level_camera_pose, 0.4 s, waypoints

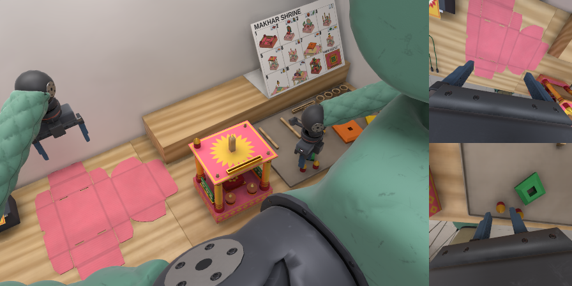R 288 980 793, 0 100 0, 65 0 76, 39. L -453 725 662, 0 100 0, 83 0 56, 110. Base. Camera 1043, -3 74 67, 100 4 0
R572745448500600500565500576039 L387681415500600500583500556110 B500500500

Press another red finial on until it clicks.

R572755448499600500565501576039
